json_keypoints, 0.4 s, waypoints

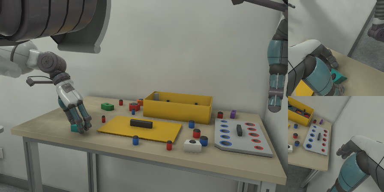R 444 -464 237, 0 0 -100, 100 0 0, 119, tips 21 -14 152, 30 130 154, 6 130 155. L 423 168 25, 21 -7 -97, 20 98 -3, 51, tips 21 -23 153, 30 -94 155, 6 -93 154. Base. Camera -99 -505 351, 79 56 -25, 58 -81 2
{"right": {"points": [443.8, -463.8, 356.9, 374.4, -463.7, 236.9, 513.4, -463.8, 237.0], "thumb": [21.3, -13.6, 151.9], "index": [29.9, 129.6, 153.6], "middle": [5.7, 130.2, 154.5]}, "left": {"points": [397.0, 176.2, 142.3, 429.8, 202.1, 24.4, 415.4, 133.0, 26.3], "thumb": [21.0, -22.6, 153.1], "index": [29.8, -94.0, 154.6], "middle": [6.0, -93.3, 154.2]}, "base": [0.0, 0.0, 0.000]}

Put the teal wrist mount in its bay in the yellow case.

{"right": {"points": [443.8, -463.9, 356.8, 374.4, -463.8, 236.8, 513.4, -463.9, 236.9]}, "left": {"points": [396.7, 175.9, 142.8, 428.4, 196.7, 25.2, 416.7, 138.4, 26.7], "thumb": [21.0, -28.6, 153.1], "index": [29.8, -89.0, 154.7], "middle": [6.0, -88.3, 154.2]}, "base": [0.1, -0.1, 0.000]}
